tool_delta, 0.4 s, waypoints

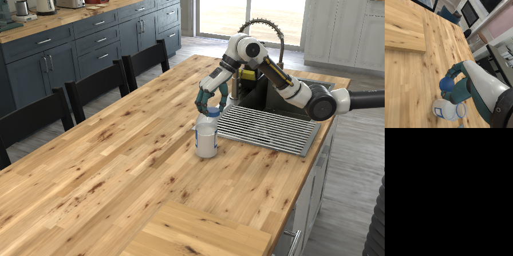R 65 556 1149, 1 100 0, -91 1 -42, 37, tips 16 22 124, 24 73 125, 5 74 125, -10 42 56, -22 42 51. Camera 1710, 0 48 88, 100 1 0

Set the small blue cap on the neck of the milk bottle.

R423475479500500500485t502532489i498483496m501482494r500501500l501500500
